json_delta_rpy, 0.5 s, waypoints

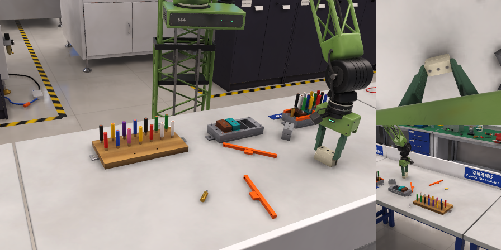R 981 254 28, 0 0 -100, -86 -51 0, 51. Base. Camera 1832 -333 583, -87 17 -46, 16 98 6

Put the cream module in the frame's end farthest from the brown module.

{"arm": {"position": {"x": -11.4, "y": -10.1, "z": 30.1}, "rotation": {"roll": 0.0, "pitch": 0.0, "yaw": -1.0}, "grip": 0.40}}
